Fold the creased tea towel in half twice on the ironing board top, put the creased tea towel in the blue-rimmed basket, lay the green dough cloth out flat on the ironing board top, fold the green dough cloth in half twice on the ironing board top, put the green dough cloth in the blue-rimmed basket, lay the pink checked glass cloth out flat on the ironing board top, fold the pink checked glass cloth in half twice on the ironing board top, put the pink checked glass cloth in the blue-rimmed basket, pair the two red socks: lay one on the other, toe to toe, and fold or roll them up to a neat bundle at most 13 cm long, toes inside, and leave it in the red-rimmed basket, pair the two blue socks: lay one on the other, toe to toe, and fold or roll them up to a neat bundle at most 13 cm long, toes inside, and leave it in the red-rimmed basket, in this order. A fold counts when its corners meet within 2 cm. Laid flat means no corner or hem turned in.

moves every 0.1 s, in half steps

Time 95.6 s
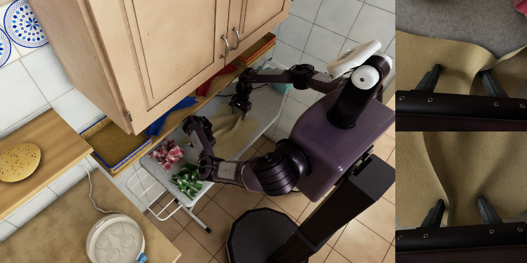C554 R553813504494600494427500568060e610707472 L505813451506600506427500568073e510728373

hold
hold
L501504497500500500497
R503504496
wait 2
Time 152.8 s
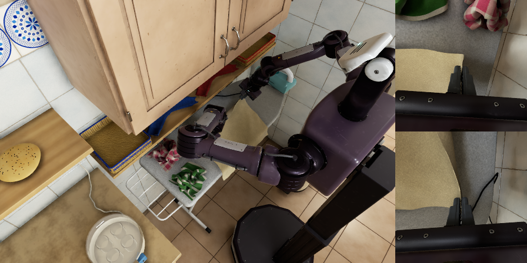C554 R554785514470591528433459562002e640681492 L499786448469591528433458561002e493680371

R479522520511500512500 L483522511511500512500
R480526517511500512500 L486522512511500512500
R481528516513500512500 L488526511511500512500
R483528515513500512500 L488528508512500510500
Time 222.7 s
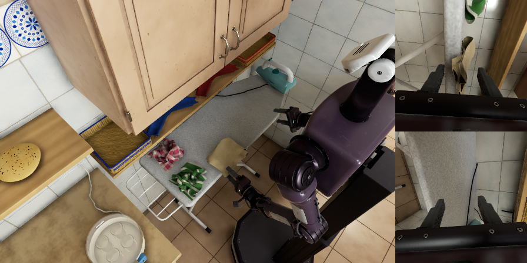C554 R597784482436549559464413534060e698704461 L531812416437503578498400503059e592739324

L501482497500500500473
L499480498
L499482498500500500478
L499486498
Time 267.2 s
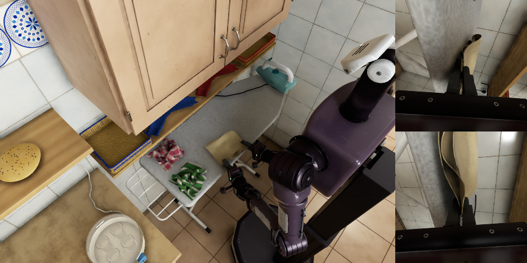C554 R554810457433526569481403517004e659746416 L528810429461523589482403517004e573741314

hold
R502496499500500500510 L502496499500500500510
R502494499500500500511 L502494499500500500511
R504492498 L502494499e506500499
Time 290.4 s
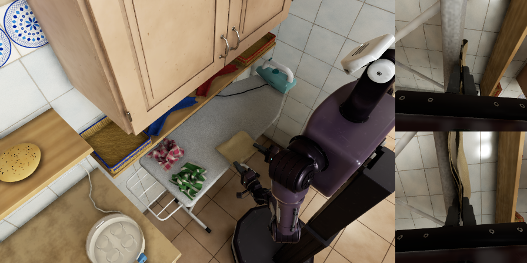C554 R569812454420504560497400503005e666745416 L541812427448505585496400503004e572745324

R490472507495500494500 L492470506494498496500
R484456513494498492500 L486456512492498493500
R479446515492498493500 L483446515493498490500
R475442517492500493500 L481442516494498492500
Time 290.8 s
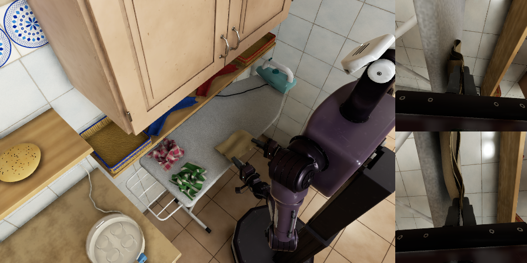C554 R565803457420512559491401508005e673742424 L538803430447512584490401508004e567743316

R473442518495500494500 L478442518495498494500
R470442520495500494500 L476442519495498496500
R470444520495502494500 L476444519495500496500
R470444520495502496500 L473444518495500494500
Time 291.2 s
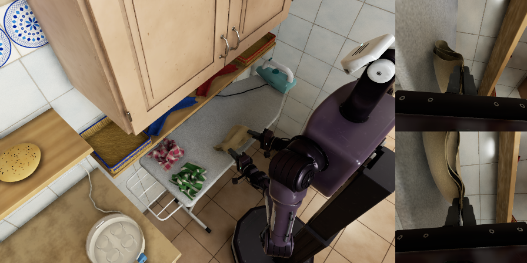C554 R559790461422519559486402513005e677740430 L533790434447518583486402512004e562741312

R470444520495502496500e496496527 L471444517495498496500e488496490
R469444518495502496500 L473444518495498496500
R471442517496502497500 L473442518
R471442515 L471440517
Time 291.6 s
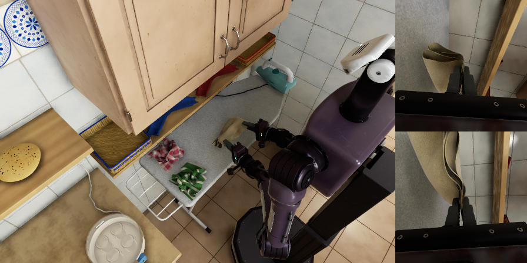C554 R551778466423523560484403516005e675740434 L527778439446522581483403515004e559741310

R472440512500502500500 L471442517499500503500
R471440510501502502500 L470440515
R472440512501502502500 L471440515501500502500
R473440509501502502500 L470440515
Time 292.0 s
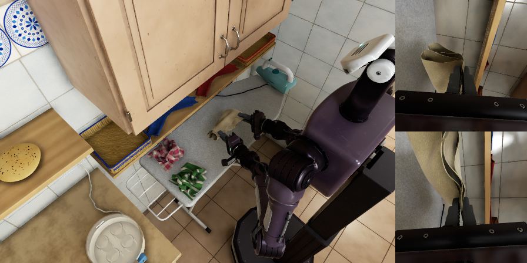C554 R545765469424522561484403516005e672741436 L520765443446522581484402515004e555741311

R474442506501502502500 L469442514501500502500
R479452506501502502500 L474452511
R486464503501502502500 L483464506501500502500
R494478501 L492478502
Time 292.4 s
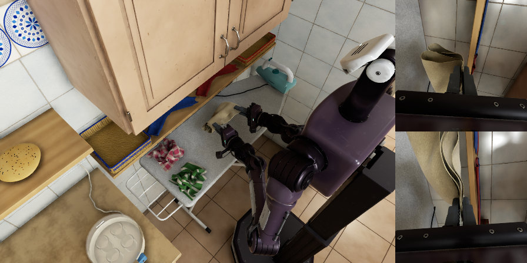C554 R540754471424521562486402516005e667742436 L514754446446521582485402515004e551741313

hold
hold
L502500499
hold
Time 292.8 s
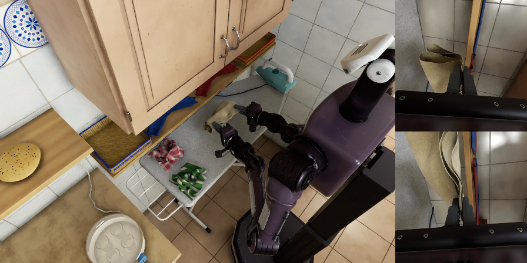C554 R540753471424520562486402515005e667742436 L513754446446520582485402515004e550741313

hold
B500502500
B499508501
B498517503
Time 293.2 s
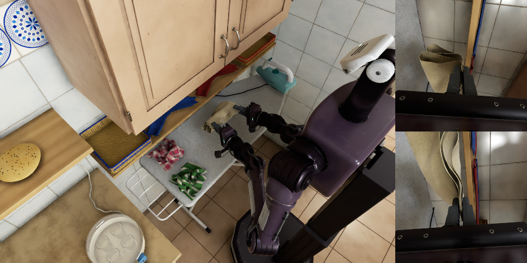C554 R538754470424520562486402516005e666742435 L512754445446520581486402515004e550741312

B496527504
B495535505
B495542506
B494549507
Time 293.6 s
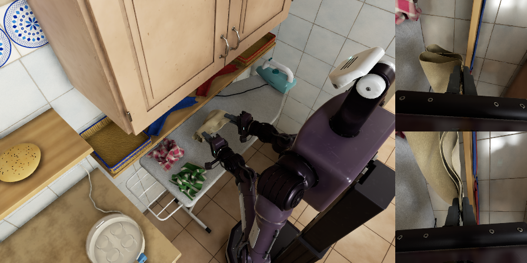C554 R525753454423520561486402515005e655742424 L499754429444520581485402514004e541741299

B493553507
B492556508
B492559509
B492560509
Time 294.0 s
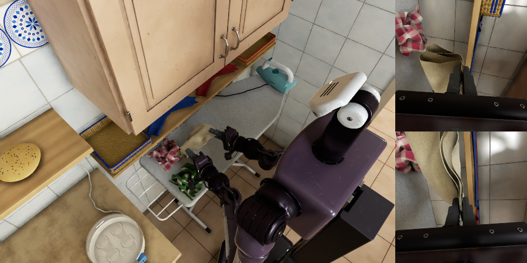C554 R507754432422520559486402515005e638742406 L481754406442520579485402514004e526741278

B492560509
B493558508
B493554508
B493549507
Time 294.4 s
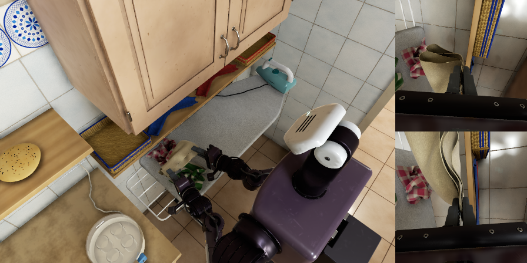C554 R488754409420521557485402514005e620742386 L463754382440520578484402513004e512741256

B494544506
B496538505
B496530505
B497521504
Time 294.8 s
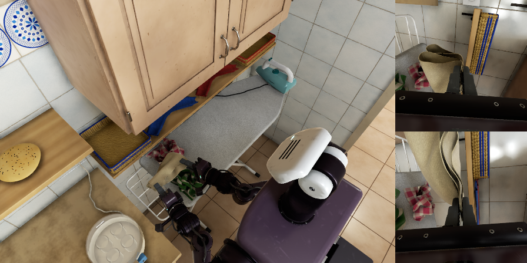C554 R477754395419521555485402514005e608742373 L453754368439520577484402513004e503741241

B498512502
hold
hold
hold
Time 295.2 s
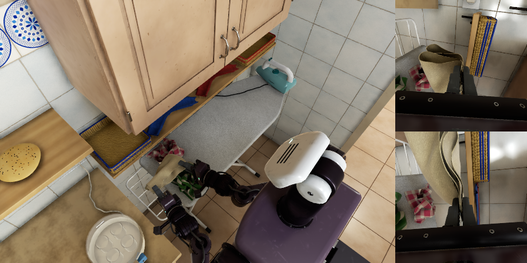C554 R477754394419520555485402514005e606742371 L453754367439520576484402513004e501741238

hold
hold
hold
hold
